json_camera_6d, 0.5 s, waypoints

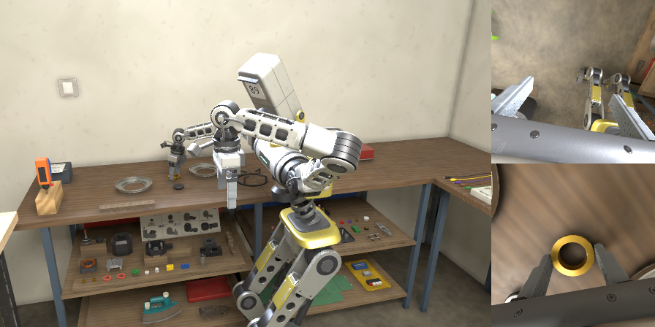R -352 56 2021, -17 90 39, 26 -34 90, 60. L -49 78 1054, -1 94 35, -25 -34 90, 110. Base. Camera 789, 1 -94 -35
{"right": {"position": [-0.352, 0.056, 2.021], "rotation": [-0.950, -0.257, 0.179, 0.263, -0.341, 0.902], "gripper": 0.060}, "left": {"position": [-0.049, 0.078, 1.054], "rotation": [-0.967, 0.084, -0.239, -0.254, -0.343, 0.904], "gripper": 0.110}, "base": [0.000, 0.000, 0.000]}

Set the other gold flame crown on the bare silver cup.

{"right": {"position": [-0.350, 0.051, 2.020], "rotation": [-0.950, -0.254, 0.181, 0.263, -0.338, 0.904], "gripper": 0.048}, "left": {"position": [-0.048, 0.078, 1.054], "rotation": [-0.967, 0.084, -0.239, -0.254, -0.343, 0.904], "gripper": 0.110}, "base": [-0.001, 0.000, 0.000]}
